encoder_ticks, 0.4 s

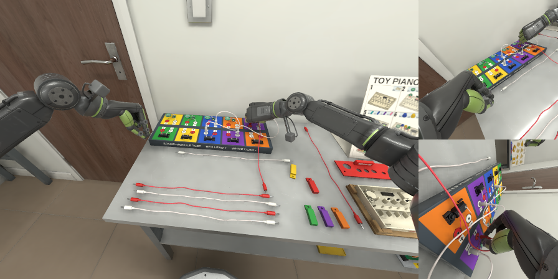R joints 87 34 -90 68 110 -37 -85, 682 -117 66, 68 4 -73, -6 100 -1, 0, tips 16 37 124, 16 57 125, 7 45 64, -10 42 57, -22 41 52. L joints 70 71 -52 111 92 -67 31, 469 249 143, -9 -37 -92, -97 24 0, 0, tips 13 -39 124, 19 -49 125, 6 -44 70, -10 -41 62, -22 -39 56. Torso joints 241. Base. Head 6 42. Camera 105 9 467, 74 7 -67, 10 -100 0
3034,2432,1029,2827,3303,1626,1075,0,16,37,124,16,57,125,7,45,64,-10,42,57,-22,41,52,2840,2850,1459,3308,3097,1282,2406,0,13,-39,124,19,-49,125,6,-44,70,-10,-41,62,-22,-39,56,241,0,0,2048,2113,2526

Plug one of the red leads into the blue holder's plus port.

3049,2382,1040,2730,3346,1514,1076,0,18,43,122,17,50,123,7,45,63,-11,43,56,-22,41,52,2840,2850,1459,3308,3097,1282,2406,0,14,-43,123,18,-51,125,6,-44,70,-10,-41,61,-21,-39,57,241,0,0,2048,2113,2526
